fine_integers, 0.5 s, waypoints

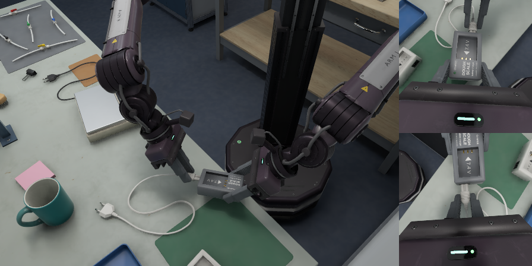R 530 -348 65, 25 44 -86, 97 -16 20, 19. L 560 -240 62, 2 -73 -69, -97 16 -19, 60. Camera 929 -256 679, -65 -9 -76, -7 100 -6
52985,-34752,6491,-21460,-19237,-7377,1887,56007,-24049,6240,15507,-19864,8681,5976

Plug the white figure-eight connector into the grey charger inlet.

53103,-34023,6503,-21422,-19208,-7374,0,56006,-24086,6234,15464,-19779,8741,4979
